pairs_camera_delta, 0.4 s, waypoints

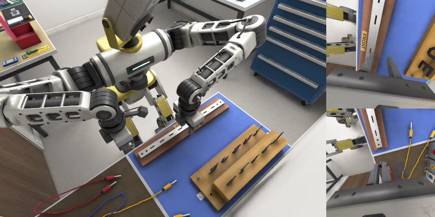R -125 116 605, 7 60 79, 56 63 -53, 9. L 93 74 721, 7 60 80, 58 63 -52, 37. Base. Camera 1439, -7 -60 -79

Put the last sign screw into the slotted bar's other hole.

R: position x=+0 y=+0 z=+0 grip=-9 | L: position x=+23 y=+122 z=-92 rotation rx=-0.2 ry=-0.2 rz=-0.8 grip=-16 | base forward=+0 left=+0 turn_left=+0.0
